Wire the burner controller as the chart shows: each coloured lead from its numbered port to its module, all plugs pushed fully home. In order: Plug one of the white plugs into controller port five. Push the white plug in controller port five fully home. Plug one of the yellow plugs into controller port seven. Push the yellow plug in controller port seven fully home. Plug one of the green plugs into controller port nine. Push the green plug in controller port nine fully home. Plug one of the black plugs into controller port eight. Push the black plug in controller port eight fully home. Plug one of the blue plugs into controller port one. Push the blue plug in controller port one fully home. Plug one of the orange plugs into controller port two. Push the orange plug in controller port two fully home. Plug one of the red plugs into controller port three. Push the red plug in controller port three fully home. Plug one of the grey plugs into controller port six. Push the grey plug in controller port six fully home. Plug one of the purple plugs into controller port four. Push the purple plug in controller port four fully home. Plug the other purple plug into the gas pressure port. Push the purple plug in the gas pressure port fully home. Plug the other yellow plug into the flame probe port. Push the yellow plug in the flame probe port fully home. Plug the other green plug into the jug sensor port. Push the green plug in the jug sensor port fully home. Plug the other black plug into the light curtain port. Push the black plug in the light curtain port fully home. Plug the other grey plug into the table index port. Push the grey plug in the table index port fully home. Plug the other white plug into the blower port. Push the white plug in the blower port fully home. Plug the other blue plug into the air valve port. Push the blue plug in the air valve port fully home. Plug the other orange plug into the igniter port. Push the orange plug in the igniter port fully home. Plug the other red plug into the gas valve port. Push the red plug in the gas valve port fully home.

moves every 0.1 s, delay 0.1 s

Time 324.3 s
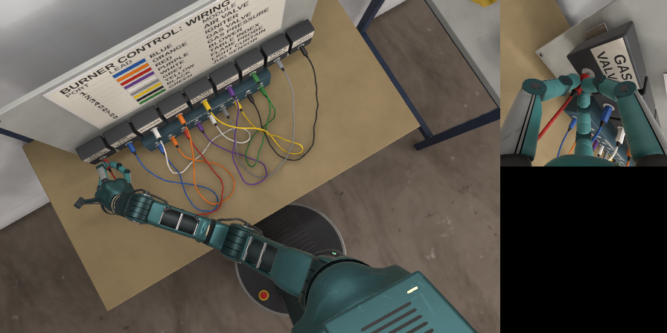C583 R397775285456552573561457567006t500486652i504502648m487508652e494751234

R497500506t500512495i494497496m515490492
R497500507m515490491
Rm515490491
R497500506m515490491
Rt500511494m515490492
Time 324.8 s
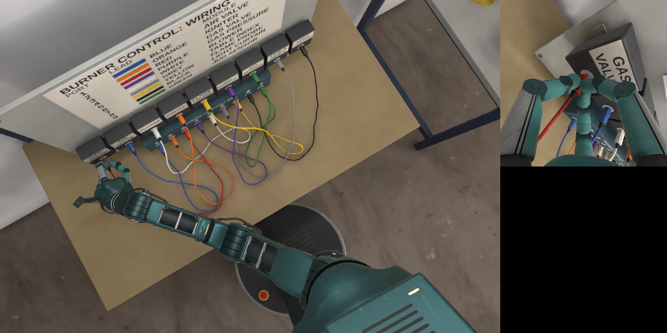C583 R397775286456552573561457567005t500486652i503502647m487508652e494750234

Ri495497497m515490492
R498500505t500508496i497498498m510493495
R500500502t500502500i499500500m503498499
R501501499502501501500t500499500i501501500m499500500
R501502499504501503500t500499500m499501500
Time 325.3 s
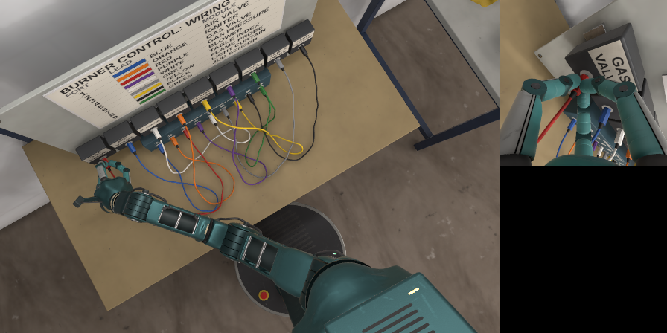C583 R397775286456552573561457567005t500486652i502501647m486508652e494750234

R501502499506500504500t500498499i503502500m499501499
R502501498508500504500t500498500i503502501m498501500
R502501497508500504500t500495500i508505502m496503500
R501503497506500504500t500495500i510506504
R501505498505500503500t500496500i510506504m498501500
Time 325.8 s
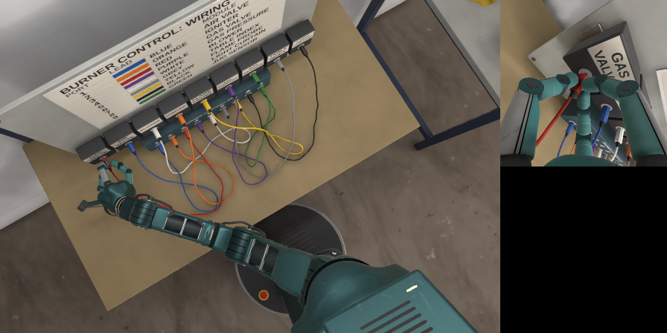C583 R398775286454541578564454562013t500482652i507504648m483510652e498753231

R501507499505500503500i508504503
R501506499505500503500i505503502
hold
R501501499
hold
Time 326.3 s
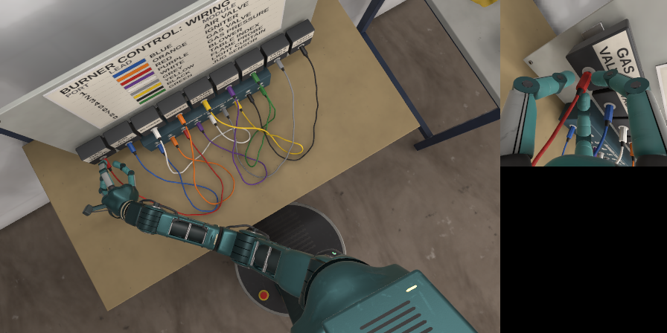C583 R398777285452533581566453558026t500478652i518510652m481511652e501755230

hold
R500502500t500503500i497498500m503498500
R500503500t500504500m504498500
R500503500i496498500m504498500
Rt500504500i496498500m504498500
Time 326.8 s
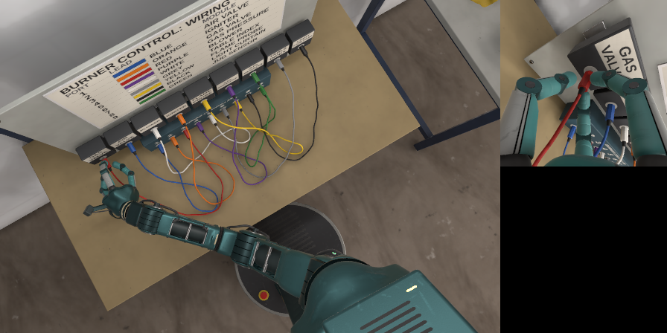C583 R398778285452533581566453558021t500481652i516509652m484509652e501755229

Rt500504500i496498500m504498500
Rt500504500i501500500m504498500
Rt500504501m501500500
Rt500504501
Rt500502499i495497498m505497498
